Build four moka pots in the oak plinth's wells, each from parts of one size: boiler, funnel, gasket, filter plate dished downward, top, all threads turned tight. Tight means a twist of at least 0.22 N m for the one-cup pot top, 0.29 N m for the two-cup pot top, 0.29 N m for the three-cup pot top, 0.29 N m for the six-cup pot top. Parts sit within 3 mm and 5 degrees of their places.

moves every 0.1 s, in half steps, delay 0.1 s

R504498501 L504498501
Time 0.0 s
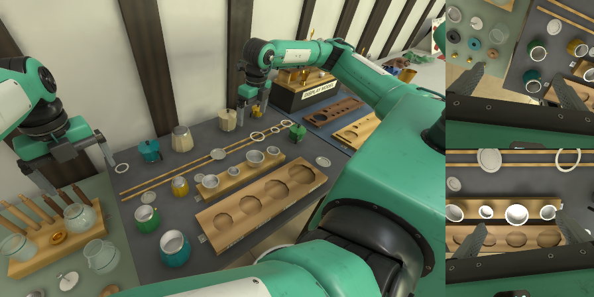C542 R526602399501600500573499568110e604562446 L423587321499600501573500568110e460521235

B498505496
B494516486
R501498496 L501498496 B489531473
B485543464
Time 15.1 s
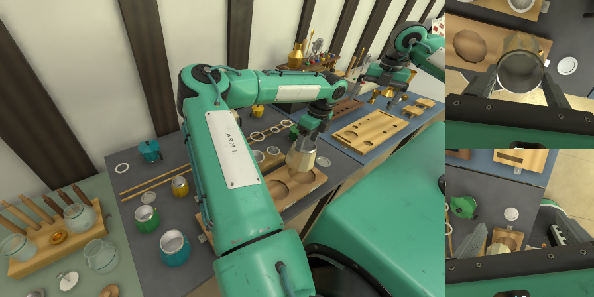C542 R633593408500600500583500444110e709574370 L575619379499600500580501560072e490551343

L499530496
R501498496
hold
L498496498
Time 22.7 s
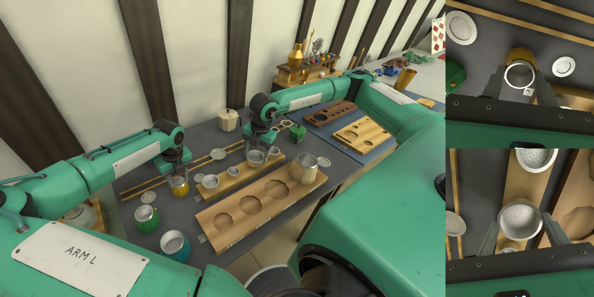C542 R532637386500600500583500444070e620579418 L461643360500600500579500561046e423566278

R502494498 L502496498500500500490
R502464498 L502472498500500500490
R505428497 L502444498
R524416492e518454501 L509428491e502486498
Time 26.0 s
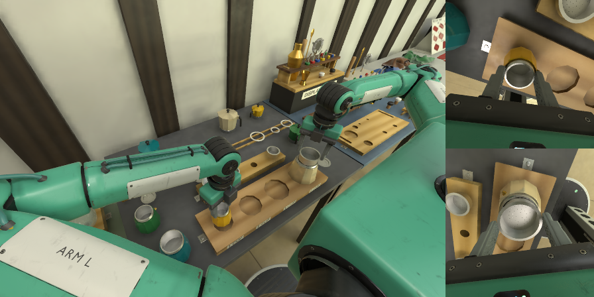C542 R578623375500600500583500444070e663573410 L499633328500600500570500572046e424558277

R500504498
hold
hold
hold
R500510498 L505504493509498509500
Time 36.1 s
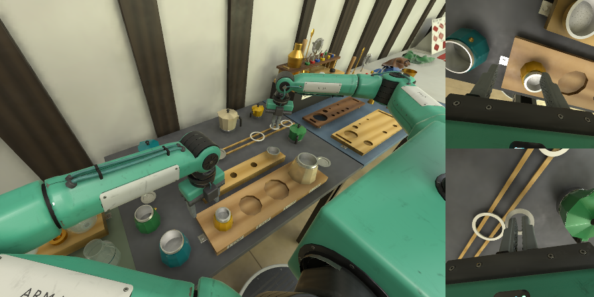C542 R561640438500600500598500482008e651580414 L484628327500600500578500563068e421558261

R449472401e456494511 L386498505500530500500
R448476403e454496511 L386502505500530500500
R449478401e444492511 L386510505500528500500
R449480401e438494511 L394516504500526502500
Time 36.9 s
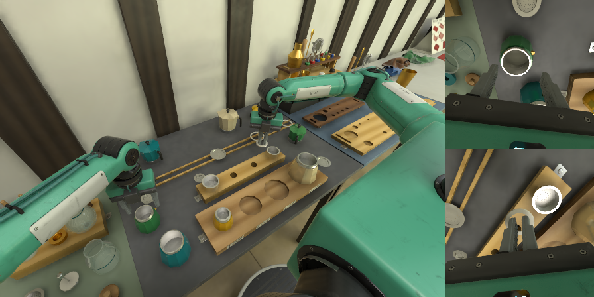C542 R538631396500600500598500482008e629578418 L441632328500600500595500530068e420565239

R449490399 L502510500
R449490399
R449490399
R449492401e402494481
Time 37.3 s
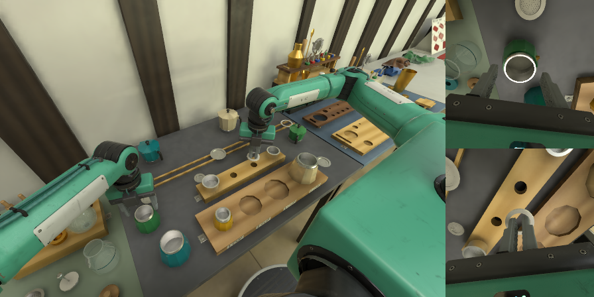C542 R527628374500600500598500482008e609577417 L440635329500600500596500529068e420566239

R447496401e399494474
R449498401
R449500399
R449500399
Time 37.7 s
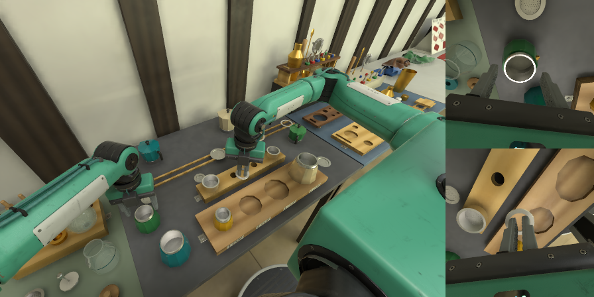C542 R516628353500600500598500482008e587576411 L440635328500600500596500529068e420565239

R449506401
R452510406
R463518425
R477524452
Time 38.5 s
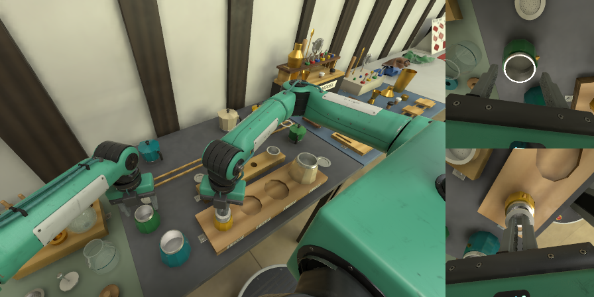C542 R501634325500600500598500482008e561579396 L440635329500600500596500529068e420565239

hold
hold
hold
R504498501
R506498501 L504496501
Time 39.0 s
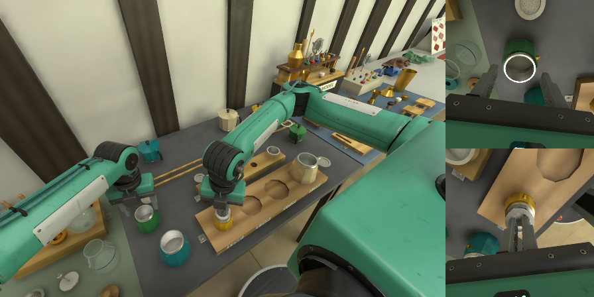C542 R501635325500600500598500482008e561580396 L440635328500600500596500529068e420565239

hold
hold
hold
R502504500 L502510498
R502510500 L500520498
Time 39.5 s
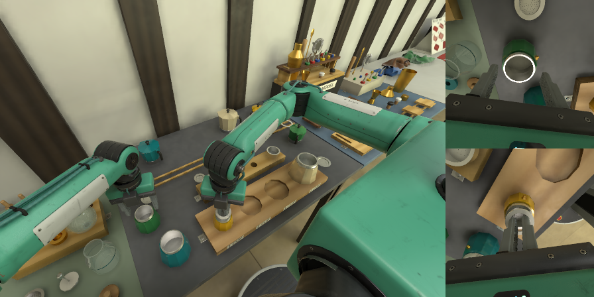C542 R501634325500600500598500482008e561580396 L440635329500600500596500529068e420565240

R502512500 L500524500
R502510500 L502518500
R502506500 L504512499
hold
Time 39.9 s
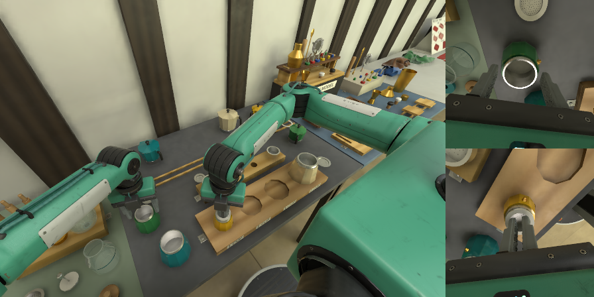C542 R501637326500600500598500482008e561581396 L440640329500600500596500529068e419567240

hold
R504498499500498500497 L502498500502500500460
L502498500502500500460
R502498500500500500500 L502498498500500500460
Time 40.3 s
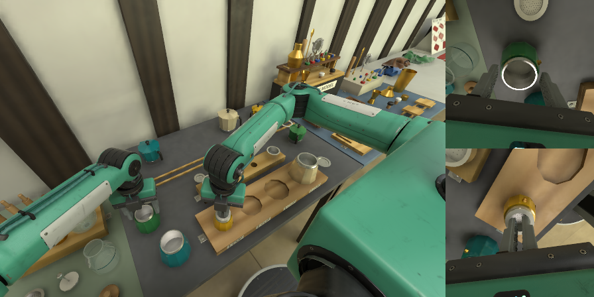C542 R501637326500600500598500482000e561581396 L440641329500600500596500529054e419567240

R502498500500500500507 L502498498500500500490
L502498498500500500490
L502498500500500500490
R502496498 L502496500
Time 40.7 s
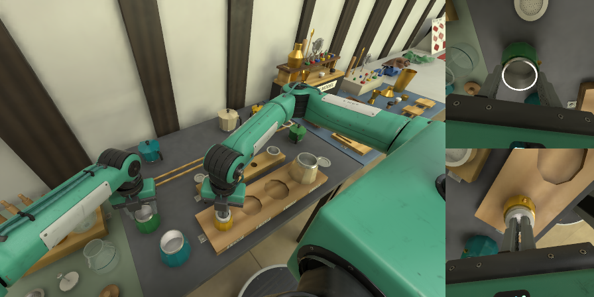C542 R501637326500600500598500482005e561581396 L440641329500600500596500529054e419567240

R502484500 L502484500
R504470503500500500540 L506468499
R516462517500500500540 L522454501
R531462535500500500540 L543446507
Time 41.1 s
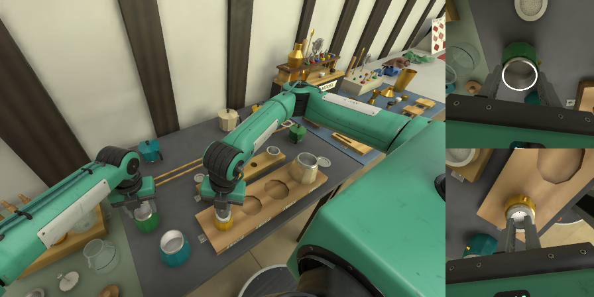C542 R501634326500600500598500482026e561580396 L440638329500600500596500529054e419567239

R547466560500500502523 L569442515500498500500e501472533
R561474578 L591444516
R566482585 L600448518
R565488587 L605452516500498500500
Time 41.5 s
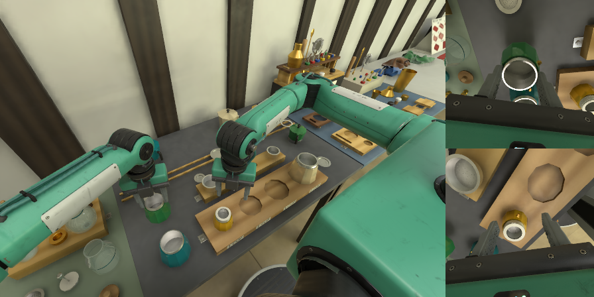C542 R511627340499600500598501482068e579576408 L456625332500600501596500529054e420560248

R565492587 L607460517e510466576
R566496585 L606464519e515462583
R567498587 L610468519500500500500e520464592
R567500587 L612474519500498500500e525468597
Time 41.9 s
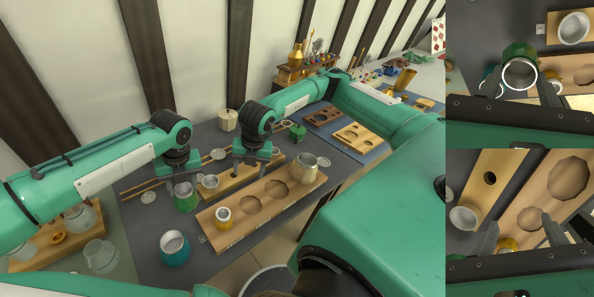C542 R525626359500600500598500483068e602576416 L478617336500600500595500530054e422552265

R565502587 L610482519e531472598
R564504585 L611488517e539474601
R565508587 L613498517e546478606
R566512585 L611512517500498500500
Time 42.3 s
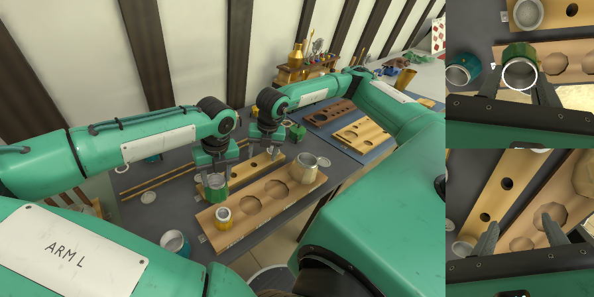C542 R537627376500600499598500482068e619577418 L499614340500600500595500531054e428547281

R564518585 L599536517
R558524580 L583556513
R543528559 L552560506
R529530537 L524554502
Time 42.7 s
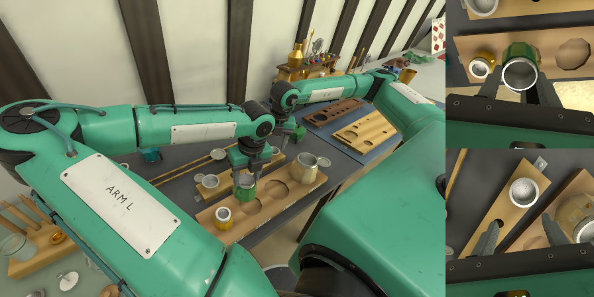C542 R551632396500600499598500483068e643580416 L522623344499600500595501532054e440549306

R512526516 L504538499
R502520502 L499524496e499510504
R499510496e496498501 L499510496
R501502496 L500502498
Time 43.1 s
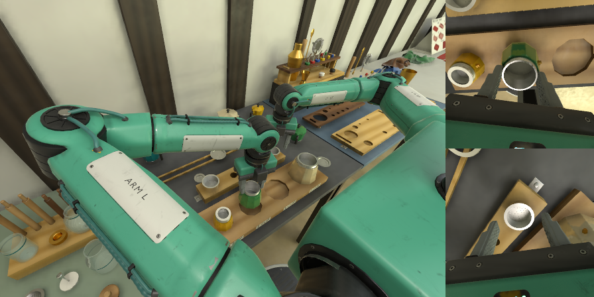C542 R554637399500600499598500482068e645581415 L523631344500600500595500532054e441552309

hold
hold
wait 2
R499498496 L499498496
R497498495 L497498495
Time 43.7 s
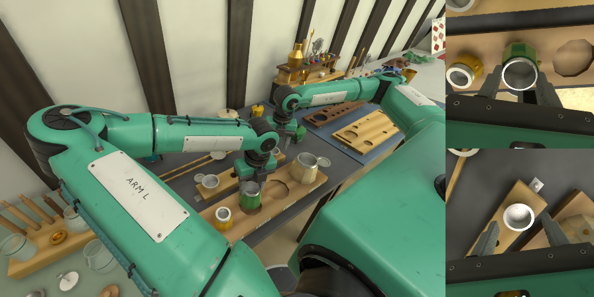C542 R554637399500600499598500482068e645581416 L523631344500600500595500532054e441552309

R497498495
hold
hold
R500508498 L504504486512498504500
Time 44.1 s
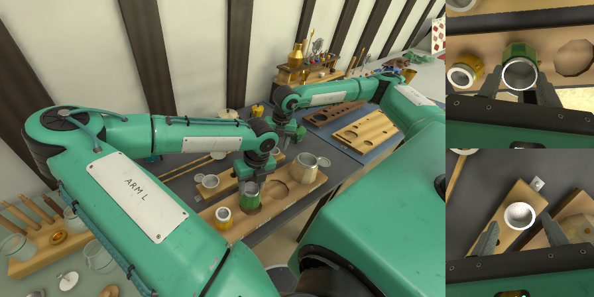C542 R553637399500600499598500482068e645581416 L523631344500600500595500532054e441552308

R500518498 L510510477519498507500
R501520496 L510512477515500506500
R500516498 L504512484
R500510500 L502508488
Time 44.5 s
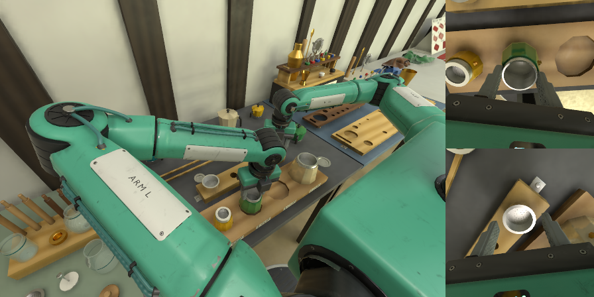C542 R553641399500600499598500482068e645583416 L524634340496599510595501533054e442552309

L502504490
L501504496492500497500
R501498496 L499506504485500494500
L497512506485500494500
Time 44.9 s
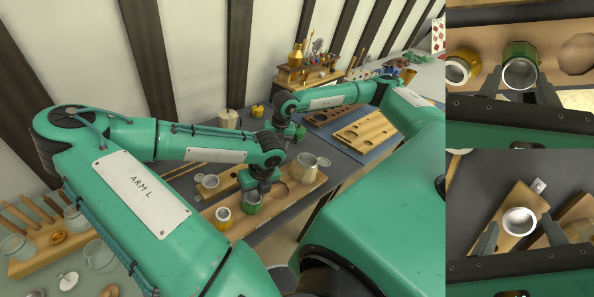C542 R553642399500600499598500482068e645583415 L524635340498600504595501533054e442554310

R498498498 L497516504490500496500
L498508502
L500504498
hold
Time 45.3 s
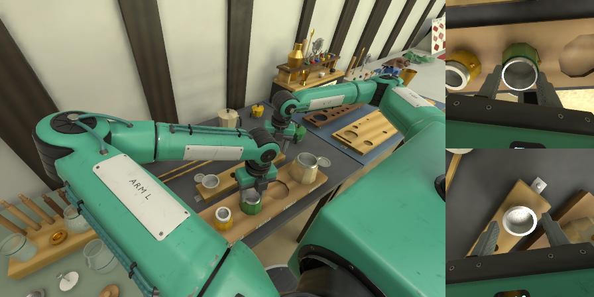C542 R553642399500600500598500483068e645583416 L524637341500600500595500532054e441556310

R500500500502500500476 L500506498500500500514
hold
R500498498
hold
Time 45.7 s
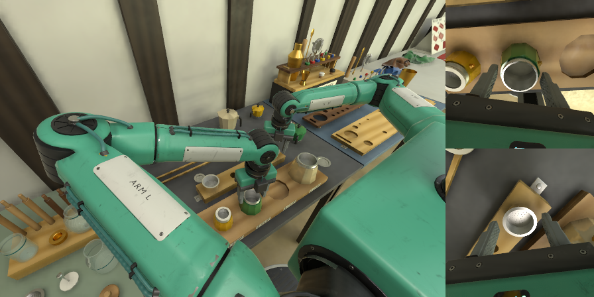C542 R553642399500600500598500483068e645583416 L524638341500600500595500532068e441556310

L500496498
hold
hold
hold
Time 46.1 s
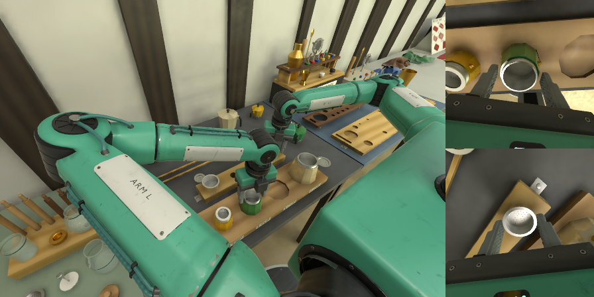C542 R553642399500600500598500482053e645583416 L524638341500600500595500532068e441556310

R500492498 L500494498
R501464496 L500478498
R499434494 L497460495500500500508
R489430478 L480454485
R480444458 L460460473e466474444
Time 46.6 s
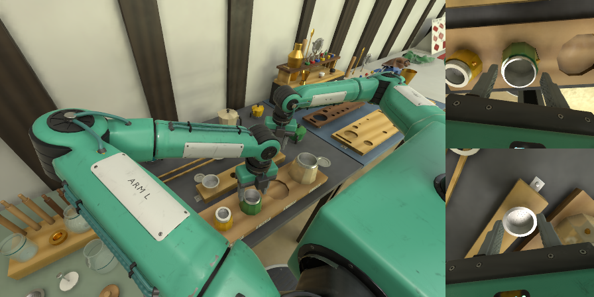C542 R553633398499600500598501482053e644578416 L523632341500600500595500532076e440552306

R467458436 L433470459
R456462416 L415476450
R454466408 L407484445
R454470406498500500500 L408488443
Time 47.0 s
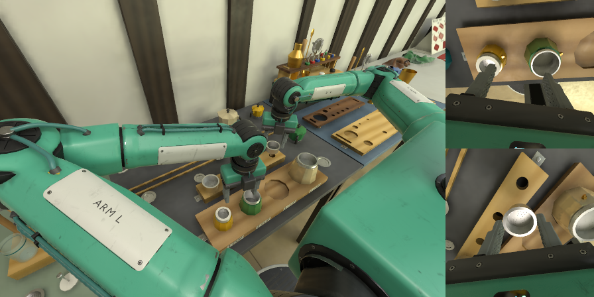C542 R547625387500600501598501482053e634576418 L511626333500600500595500532076e431550291

R454474406e405480501 L410492443e456514366
R454478406e400478495 L410496443e467518363
R454482406 L410500443e477524363
R454484406500500500500 L409504445
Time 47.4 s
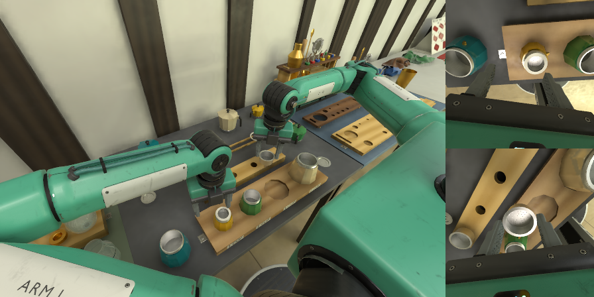C542 R536619364500600500598500482053e609571417 L489625320500600500595500532076e421555255

R454490404 L409510445500498500500
R458498408 L415516448
R467508428 L433522459
R479520454 L460526473
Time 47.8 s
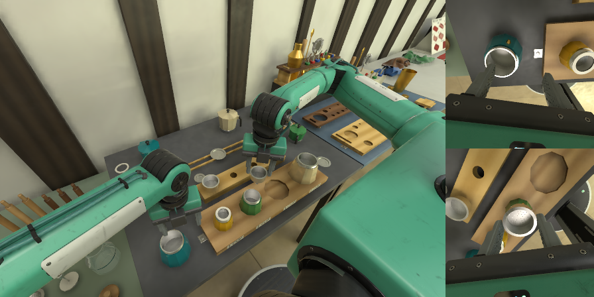C542 R526618344500600501598500482053e587569411 L469628308501600500594499533076e422564228

R493542481 L483524489
R501554496 L498518500
R504538501 L502510500
hold
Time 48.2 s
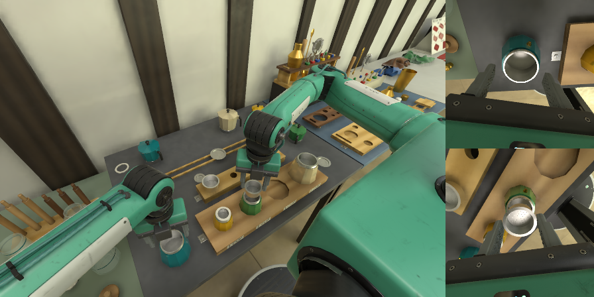C542 R524626340500600500598500482053e585574410 L465633306500600500594500533076e422566225

R502500498
hold
L504498501
hold
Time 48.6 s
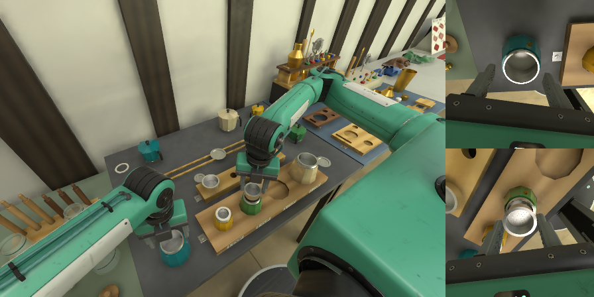C542 R524628340500600500598500482053e584575410 L465633306500600500594500533076e422566225

R504498501
R506498503
hold
hold
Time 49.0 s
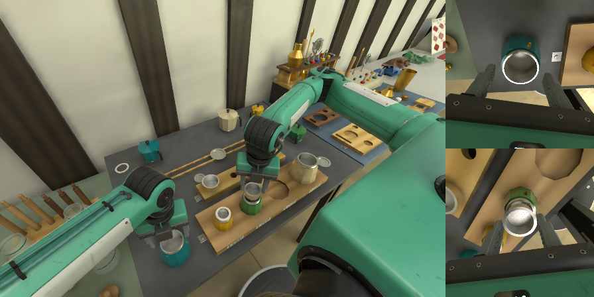C542 R524628341500600500598500482053e585575410 L465633306500600500594500533076e422566225

hold
R502508498
R503516496
R502514498
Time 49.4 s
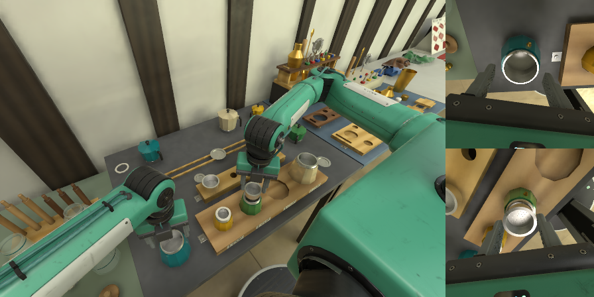C542 R524628341500600500598500482053e585575410 L465633306500600500594500533076e422566225

R502506498
R502504500
R502504500
hold
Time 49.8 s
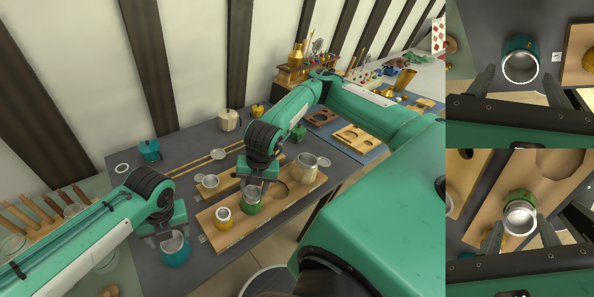C542 R524631341500600500598500482053e585577410 L465633306500600500594500533076e422566225

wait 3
R502498498
R503498496
hold
hold
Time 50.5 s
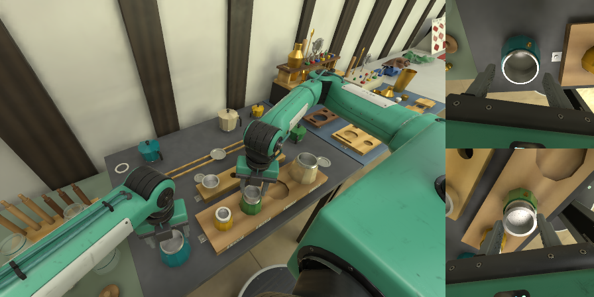C542 R524631340500600500598500482053e585577410 L465633306500600500594500533076e422566225

hold
R502508500 L502510500
R504518501 L500522498
R504520501 L500524498
R502516498 L502520498
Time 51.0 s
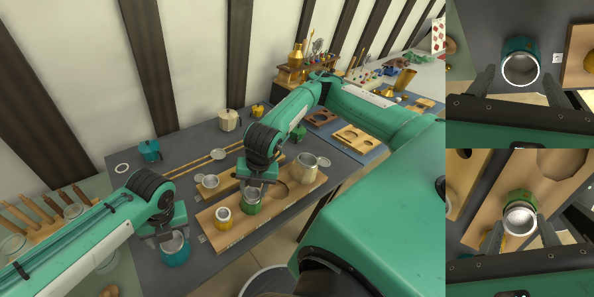C542 R524634340500600500598500482053e585579410 L465636306500600500594500533076e422568225

R502510498 L504512501e497494506
Le499496506
L502498500
hold
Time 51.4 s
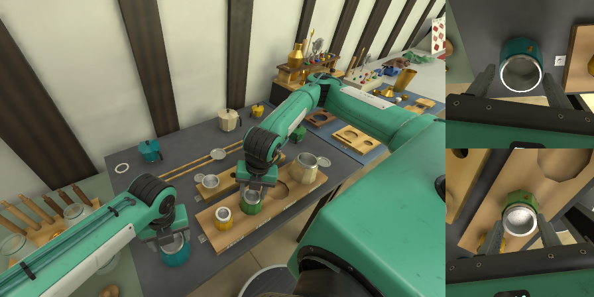C542 R524636340500600500598500482053e585580410 L465639306500600500594500533076e422568226

hold
R502500500500500500515 L502498498500502500460
L502498498500502500460
L502498498500500500460
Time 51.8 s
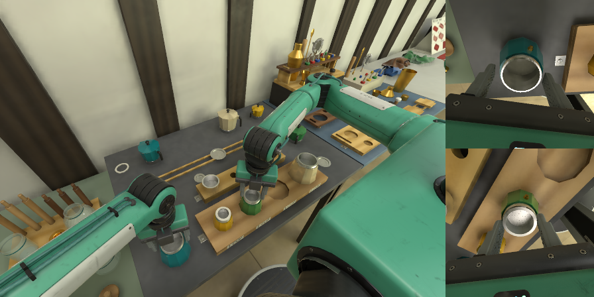C542 R524636340500600500598500482066e585580410 L465639306500600500595500532063e422568226

L502498500500498500490
R502496498 L502494500500500500490
R502484498 L504468499500500500490
R503470505500502500460 L506438501
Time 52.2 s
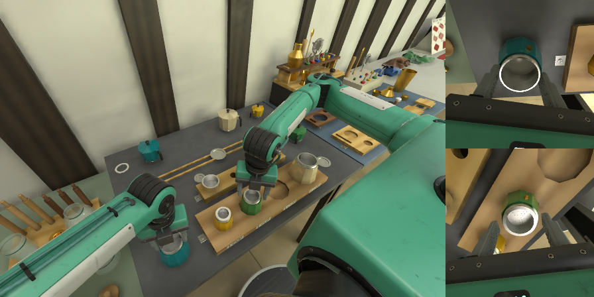C542 R524635340500600500598500482068e585579410 L465638306500600500595500533062e422567225

R510464530500508500460 L519422511
R517466559500518500461 L535422522500502502500e495458544
R523478589500526502500 L559428537500504502500e492446576
R526490607500530500500 L577434550500506500500e496442605
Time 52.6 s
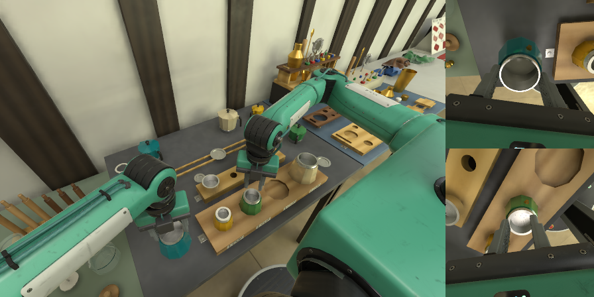C542 R525629346500600500597500476026e591576413 L468625308500600500595500533062e422562229

R527500613500530500500 L586446556500506500500e502440618
R525506611500530500500 L590456557500506500500e511442625
R524508609500532500500 L592462557500506500500e522444629
R525510611502532500500 L596466559500506500500e530450630
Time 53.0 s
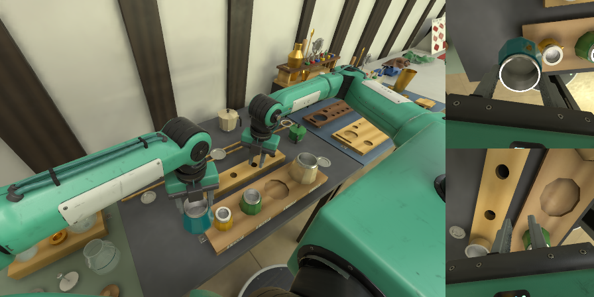C542 R531629373500600499588499452026e614576418 L488612321499600500596501528062e424546261

R525514611502530500500 L596472559502506500500e541456626
R526516609500530500500 L596478561502506498500e552462621
R524518607500532500500 L596482561500506498500e557468616
R524518609502532500500 L598486562500506500500e565474615
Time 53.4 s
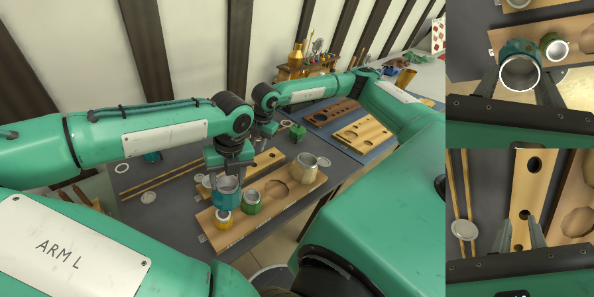C542 R535632397500600499574499433026e627578418 L508607335500600500597500524062e434537287

R524522607502530500500 L596494559502506500500e570484608
R524524607502530500500 L594502559e573492602
R522528605502530500500 L594510559502506498500e576500597
R519534598502528500500 L592520559502506498500e577506589
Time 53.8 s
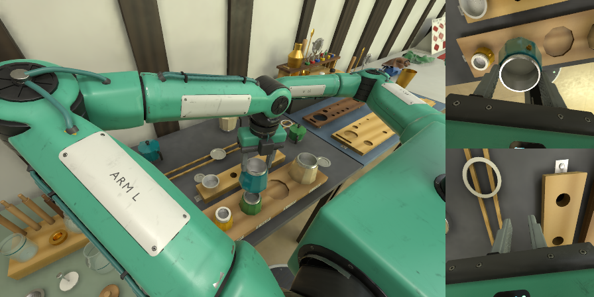C542 R540638421500600499557499418026e634580417 L529606348499600500598501520062e450534310

R516540579502524500500 L584540556502506500500
R511542558502518500500 L574556548
R506534529 L550566532500504498500
R501522508 L526570516
